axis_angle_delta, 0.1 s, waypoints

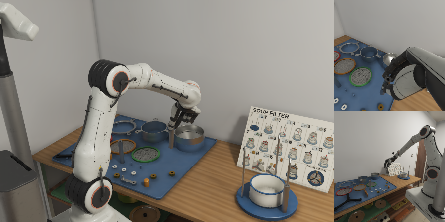R 636 202 257, -17 40 -90, 92 39 0, 12, tips 21 48 176, 35 81 178, 8 83 177, -14 60 80, -31 59 73. Base. Camera -415 -874 1036, 62 66 -42, 71 -70 -4

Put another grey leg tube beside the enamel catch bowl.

position: 1.7 -3.1 1.2; rotation: -0.18 -0.04 -0.98 3.5; gripper: 0.1; thumb: 0.2 1.4 -0.5; index: -0.2 -0.8 -0.3; middle: 0.0 -0.5 -0.3; ring: 0.0 0.0 0.0; little: 0.1 0.0 0.0
base: 0.0 0.0 0.0
